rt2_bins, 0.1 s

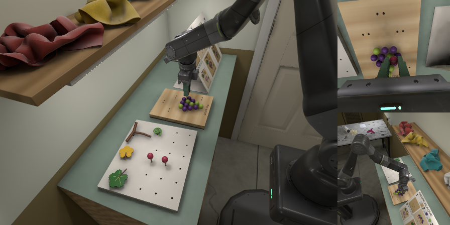R 551 -230 86, 0 0 -100, 3 -100 0, 20. Base. Camera 356 394 583, 31 -66 -69, -93 -37 -6

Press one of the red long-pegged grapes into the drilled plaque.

0 128 128 126 128 128 128 255 128 128 128
